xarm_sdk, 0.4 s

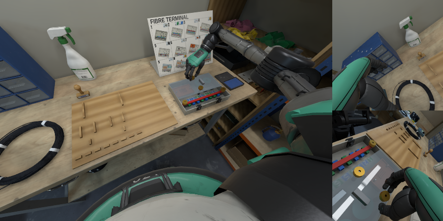R 538 -328 965, 1 1 -100, -30 95 1, 31, tips 15 24 124, 24 70 126, 6 69 126, -10 40 66, -21 39 59. L 362 379 1301, 0 -1 -100, -99 -16 0, 96, tips 15 12 123, 21 -106 124, 4 -106 125, -13 -107 122, -28 -104 102. Base. Head -18 52. Camera 96 -22 1363, 54 -19 -82, -30 -95 2
right.set_servo_cartesian([538.4, -328.0, 965.3, 179.4, 0.6, -162.8])
right.set_gripper_position(274)
right.move_thumb(15.0, 23.8, 124.1)
right.move_index(24.2, 69.9, 125.6)
right.move_middle(6.1, 69.4, 125.5)
right.move_ring(-9.9, 40.3, 66.0)
right.move_little(-21.4, 39.3, 59.3)
left.set_servo_cartesian([362.2, 378.7, 1300.9, 180.0, -0.3, -80.5])
left.set_gripper_position(850)
left.move_thumb(15.1, 12.0, 123.1)
left.move_index(21.1, -105.7, 124.2)
left.move_middle(4.0, -106.2, 125.3)
left.move_ring(-12.5, -106.9, 121.5)
left.move_little(-28.1, -104.4, 102.2)
base.move(0.0, 0.0, 0.0)
head.move(-17.6, 51.9)

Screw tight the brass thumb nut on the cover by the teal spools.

right.set_servo_cartesian([537.7, -329.5, 965.2, 179.6, 0.2, -161.8])
right.set_gripper_position(276)
right.move_thumb(15.1, 23.4, 124.1)
right.move_index(24.1, 69.8, 125.6)
right.move_middle(6.1, 69.2, 125.1)
right.move_ring(-9.9, 40.3, 66.2)
right.move_little(-21.2, 39.3, 59.0)
left.set_servo_cartesian([361.1, 377.9, 1301.5, 180.0, -0.4, -80.6])
